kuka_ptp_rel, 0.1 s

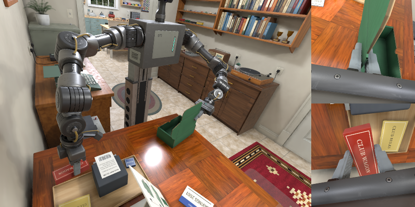R joints 90 69 -119 61 -64 8 -3, 435 -710 126, 0 -9 -100, 100 -2 0, 44. L joints 61 23 -86 88 -30 8 53, 516 -60 145, 1 -87 -50, -100 -1 0, 8. Torso joints 787. Base. Camera 874 -783 668, -59 62 -52, 66 74 13

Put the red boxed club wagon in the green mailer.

R: PTP_REL {A1 2.05, A2 0.38, A3 -1.71, A4 5.91, A5 -0.03, A6 -1.73, A7 4.99}
R: GRIP(37.3)
L: GRIP(4.4)
